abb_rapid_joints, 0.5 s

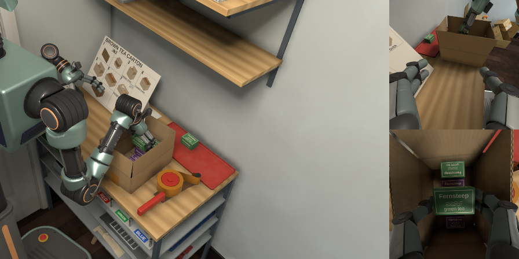R joints -4 5 134 2 -109 99, 423 -258 163, 36 -4 -93, -11 -99 0, 67, tips 0 -42 145, 12 42 146, -12 41 147. L joints 7 -2 114 59 -101 28, 444 25 224, 8 -86 -50, -100 -9 0, 99, tips 0 59 146, 12 -58 147, -12 -58 147. Torso joints 832. Base. Camera -431 -835 1178, 69 29 -67, 51 -84 16
T_ROB_R: MoveAbsJ [-4.0,4.9,134.4,2.2,-109.5,98.6], vmax, fine, tool0;
T_ROB_R: g_MoveTo 66.8;
T_ROB_R: Set_thumb [0.0,-42.2,145.4];
T_ROB_R: Set_index [11.5,41.8,146.4];
T_ROB_R: Set_middle [-11.5,41.5,146.5];
T_ROB_L: MoveAbsJ [6.6,-2.5,113.8,59.2,-101.4,28.2], vmax, fine, tool0;
T_ROB_L: g_MoveTo 99.3;
T_ROB_L: Set_thumb [0.0,58.6,145.5];
T_ROB_L: Set_index [11.5,-57.6,146.8];
T_ROB_L: Set_middle [-11.5,-57.9,146.9];
Set_torso [832.4];
Set_base [0.0,0.0,0.0];

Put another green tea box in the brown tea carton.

T_ROB_R: MoveAbsJ [-10.0,4.6,127.3,2.9,-103.3,98.7], vmax, fine, tool0;
T_ROB_R: g_MoveTo 51.9;
T_ROB_R: Set_thumb [0.0,-30.7,144.4];
T_ROB_R: Set_index [11.5,32.5,145.7];
T_ROB_R: Set_middle [-11.5,31.6,145.6];
T_ROB_L: g_MoveTo 99.8;
T_ROB_L: Set_thumb [0.0,59.6,145.2];
T_ROB_L: Set_index [11.5,-57.9,146.7];
T_ROB_L: Set_middle [-11.5,-58.3,146.9];
Set_base [0.0,-0.1,0.0];
